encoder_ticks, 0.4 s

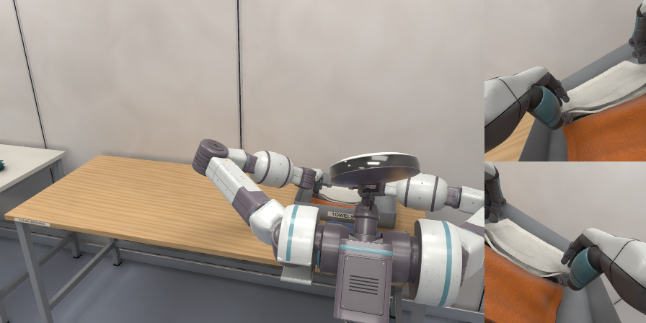R joints 125 38 -91 115 27 -78 87, 827 -25 874, 40 3 -92, 92 -2 40, 25, tips 21 35 153, 30 81 154, 6 81 154. L joints -25 128 51 117 26 -49 100, 840 201 873, 42 -7 -90, -91 1 -42, 28, tips 21 -33 153, 30 -82 155, 6 -82 155. Torso joints 253. Base. Camera -976 58 1799, 88 25 -40, 26 -96 -2
3472,2475,1013,3362,2356,1157,3037,25,21,35,153,30,81,154,6,81,154,1765,3508,2624,3384,2345,1491,3186,28,21,-33,153,30,-82,155,6,-82,155,253,0,0,2048

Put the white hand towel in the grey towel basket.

3481,2473,1026,3356,2418,1149,3014,34,21,32,153,30,85,154,6,85,154,1795,3516,2609,3381,2425,1504,3146,36,21,-31,153,30,-86,155,6,-85,155,253,0,0,2048
